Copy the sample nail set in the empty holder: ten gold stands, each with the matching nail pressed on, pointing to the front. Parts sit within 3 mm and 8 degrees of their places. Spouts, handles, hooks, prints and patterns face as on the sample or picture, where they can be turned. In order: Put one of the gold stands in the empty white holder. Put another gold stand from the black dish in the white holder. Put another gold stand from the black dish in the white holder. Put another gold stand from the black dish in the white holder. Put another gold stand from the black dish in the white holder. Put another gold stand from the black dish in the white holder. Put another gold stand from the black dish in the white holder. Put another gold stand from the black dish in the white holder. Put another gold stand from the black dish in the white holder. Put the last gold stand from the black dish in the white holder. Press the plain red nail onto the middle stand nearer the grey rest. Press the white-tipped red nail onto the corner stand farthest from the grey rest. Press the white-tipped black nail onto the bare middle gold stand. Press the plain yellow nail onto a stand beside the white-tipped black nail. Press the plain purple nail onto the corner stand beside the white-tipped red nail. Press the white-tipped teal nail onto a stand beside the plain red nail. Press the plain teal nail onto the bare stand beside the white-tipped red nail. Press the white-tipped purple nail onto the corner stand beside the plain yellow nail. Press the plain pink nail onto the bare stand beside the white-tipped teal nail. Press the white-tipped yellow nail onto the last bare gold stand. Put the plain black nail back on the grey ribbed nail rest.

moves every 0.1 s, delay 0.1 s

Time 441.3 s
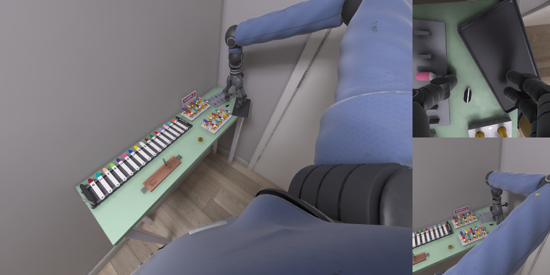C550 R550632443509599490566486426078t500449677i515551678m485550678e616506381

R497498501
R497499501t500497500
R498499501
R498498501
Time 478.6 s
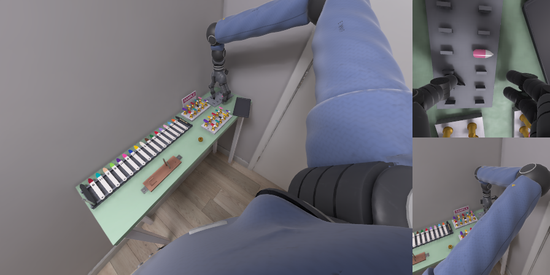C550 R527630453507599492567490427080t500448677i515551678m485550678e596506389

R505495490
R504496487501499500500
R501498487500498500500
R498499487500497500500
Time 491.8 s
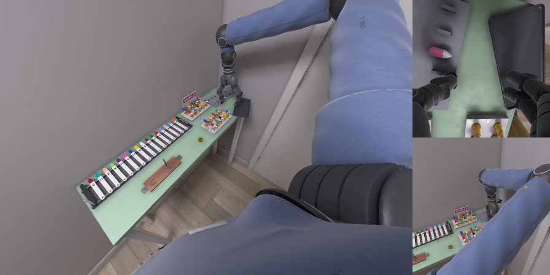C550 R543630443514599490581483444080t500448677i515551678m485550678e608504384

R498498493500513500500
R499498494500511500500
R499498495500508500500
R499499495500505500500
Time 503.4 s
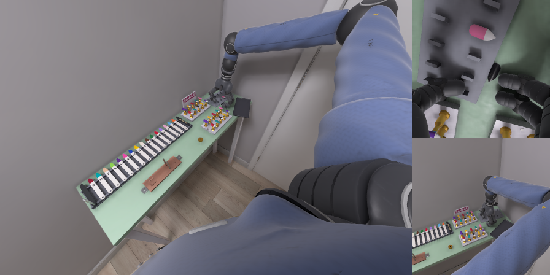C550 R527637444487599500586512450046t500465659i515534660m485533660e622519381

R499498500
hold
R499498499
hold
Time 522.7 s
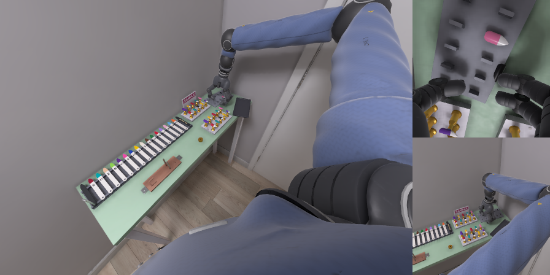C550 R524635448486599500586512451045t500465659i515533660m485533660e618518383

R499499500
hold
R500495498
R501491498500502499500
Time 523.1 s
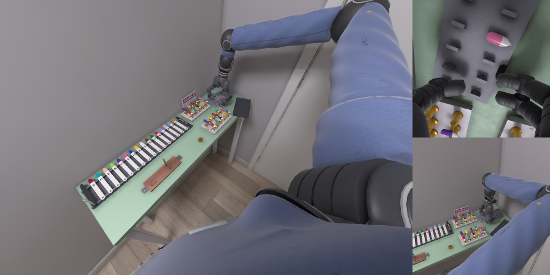C550 R524635448486599500586512451045t500465659i515533660m485533660e618518383

R504489497499508493500
R506489497498513487500e470485510
R503492498498509490500
R500496498499503496500
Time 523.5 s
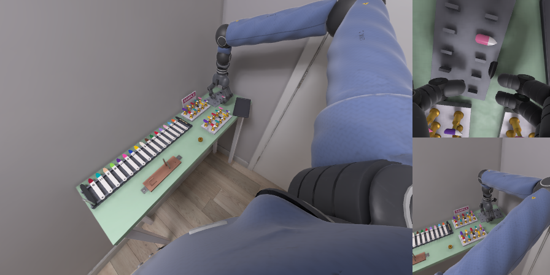C550 R526631448498600499580500439046t500465659i515533660m485533660e612513385

hold
R501498499
hold
hold
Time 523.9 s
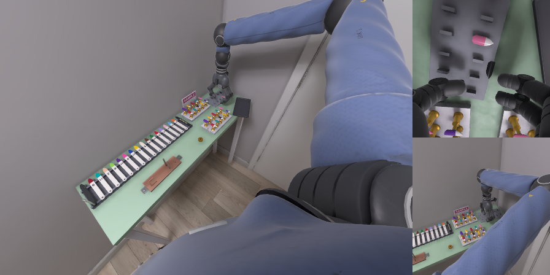C550 R526631448499600499579500439046t500465659i515533660m485533660e611512385

R500490498499502498500t500496506i500509512m500509512
R502482497498503497500t500487516i500512516m500512516
R509477494496504495500t500484517i500511514m500511514
R517478491495506493500t500488511i500505506e487481500
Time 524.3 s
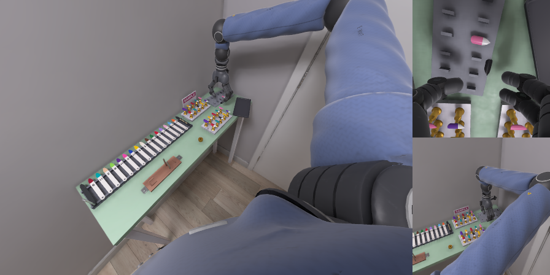C550 R530624446504600494576493435072t500451675i515546676m485546676e609509385

R522485488494507492500t500492504i500505503m500505503e486476498
R524491488494507492500t500498500i500504502m500504502
R518501491495505493500t500501499e488496503
R509507495497503495500t500501500e486499505
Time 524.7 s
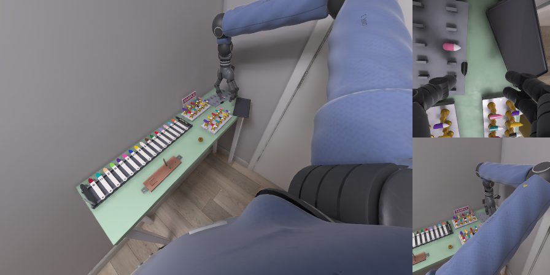C550 R538622443512598487569482430080t500448677i515550678m485550678e605502385

R503505497498502497500e489500504
R500500498
hold
hold
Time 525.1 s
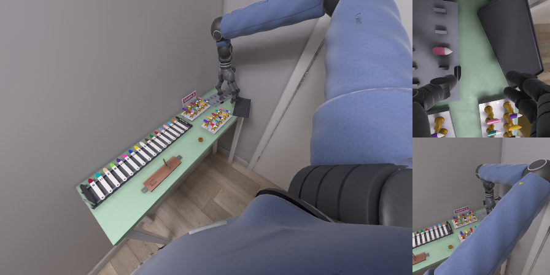C550 R539623442514598485567479429080t500448677i515550678m485550678e603502385

R500504499t500500499
R501509499
R501510499
R500508498
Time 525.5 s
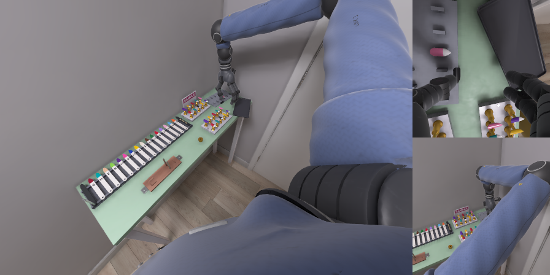C550 R540627442515598485567479429080t500448676i515550678m485550678e603503386

R499505498
R499502499
hold
hold
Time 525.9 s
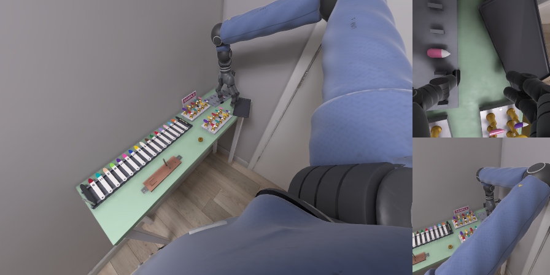C550 R539629442515598485567479429080t500448676i515550678m485550678e603505386

R500499498
hold
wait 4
R499499499
R499500499
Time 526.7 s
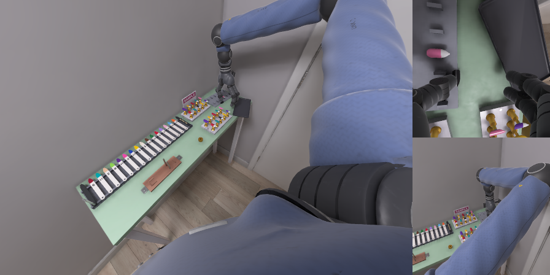C550 R539629442514598485567479429080t500448676i515550678m485550678e603505386

hold
R500499498
R500499498
R500500499
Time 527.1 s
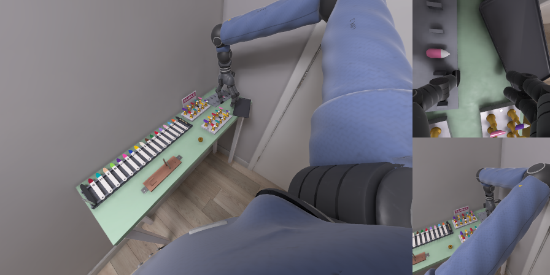C550 R539630442514598485567479429080t500448676i515550678m485550678e603505386

hold
hold
R500498498t500500501
hold
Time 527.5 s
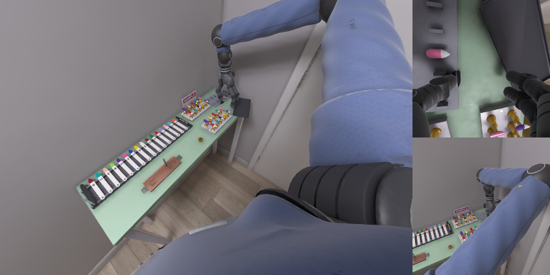C550 R539630442514598485567479429080t500448676i515550678m485550678e603505386

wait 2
R499499499
hold
R500498499498499498500
R501496498495499495500
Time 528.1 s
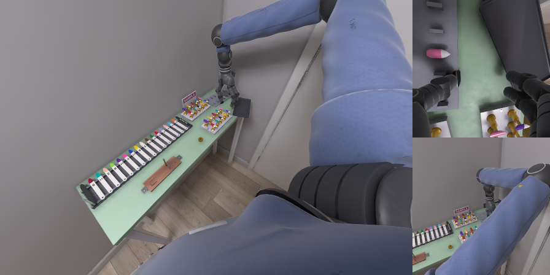C550 R539630442515598484568478430080t500448677i515550678m485550678e601505387

R501496498495499495500
R502496497496500496500t500500499e478494505
R503497496497500497500t500501499e482493503
R503498495e489494501
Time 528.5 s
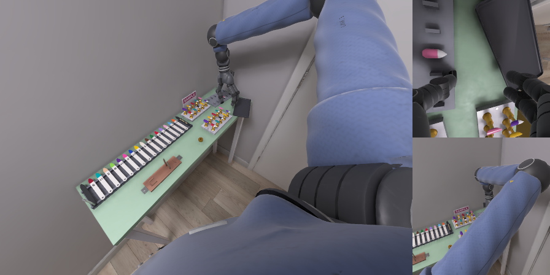C550 R541629441521595478567470432080t500448676i515550678m485550678e594502388

R503498496499500499500e492497501
R503497496499500498500
R502498496
R501499496
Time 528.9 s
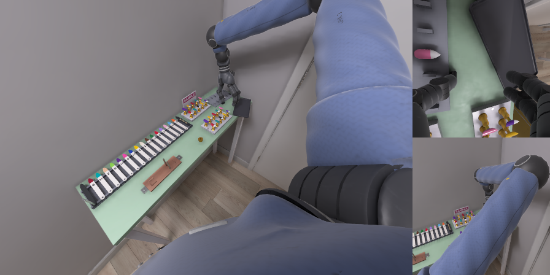C550 R542628440523595477566468432080t500448676i515550678m485550678e593500388

R502500496500501500500
R502500496500502500500
R501500495500504500500
R499500494500507500500
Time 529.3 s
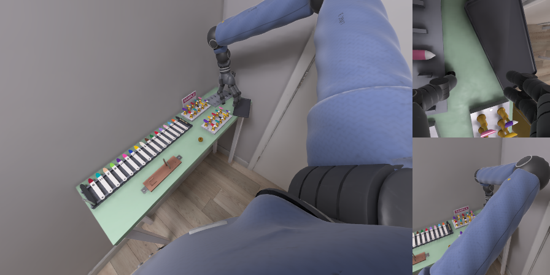C550 R543629438522595476564468430080t500448676i515550678m485550678e594501388

R499500493500509500500
R499499492500511500500
R498498492500511500500t500500501
R499498492500509500500
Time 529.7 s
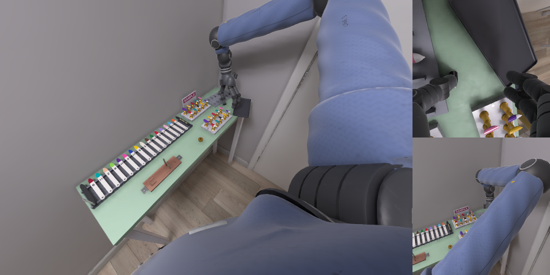C550 R542629436518595473552468421080t500448676i515550678m485550678e598503387

R499498492500507500500
R500499493500506500500
R501499494500504500500
R502499494
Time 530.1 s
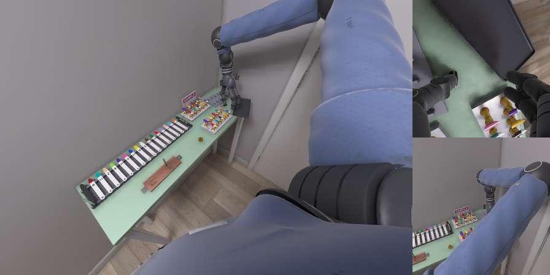C550 R543629433516595472545468416080t500448677i515550678m485550678e602504387

R502498493
R502498494t500500499
R501498496
hold
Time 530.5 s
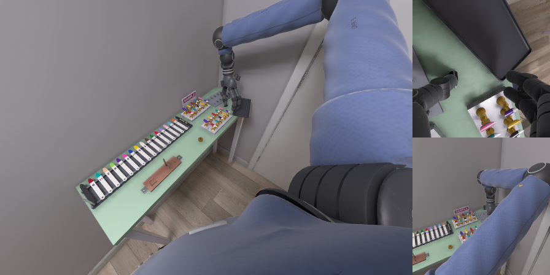C550 R543629431515595472545468417079t500448676i515550678m485550678e603504386

R499498500501500501500
R498498501502500502500
R498496501505500503500t500500501
R499493500507500503500
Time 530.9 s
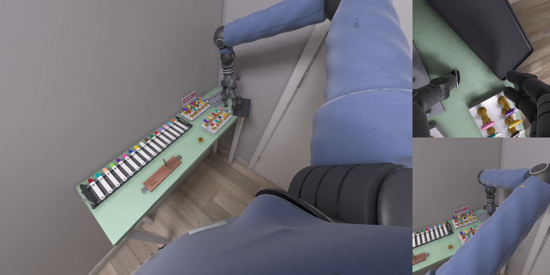C550 R543629432512596477546474415080t500448676i515550678m485550678e607504384

R500493499506500503500
hold
hold
R498498499
